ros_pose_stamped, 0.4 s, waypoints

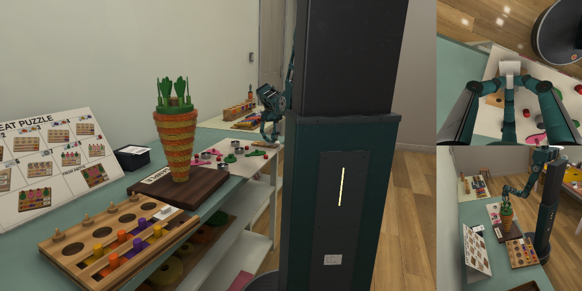R 501 42 807, 0 0 -100, -80 60 0, 14, tips 0 -15 153, 15 9 153, -12 7 153. Base. Camera -764 286 1185, 95 1 -30, 0 -100 -3
pose: {position: {x: 0.5007, y: 0.0423, z: 0.8073}, orientation: {x: -0.446, y: 0.895, z: 0.000, w: 0.001}}
gripper: {position: 0.0140}
thumb: {thumb_x: 0.0000, thumb_y: -0.0150, thumb_z: 0.1532}
index: {index_x: 0.0151, index_y: 0.0087, index_z: 0.1532}
middle: {middle_x: -0.0117, middle_y: 0.0067, middle_z: 0.1533}
base: {forward: 0.0000, left: 0.0000, turn_left: 0.000}

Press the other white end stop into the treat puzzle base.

pose: {position: {x: 0.4869, y: 0.0492, z: 0.8475}, orientation: {x: -0.457, y: 0.889, z: 0.000, w: 0.000}}
gripper: {position: 0.0000}
thumb: {thumb_x: 0.0000, thumb_y: -0.0036, thumb_z: 0.1467}
index: {index_x: -0.0001, index_y: 0.0000, index_z: 0.1455}
middle: {middle_x: 0.0010, middle_y: -0.0007, middle_z: 0.1451}
base: {forward: 0.0001, left: 0.0000, turn_left: 0.000}
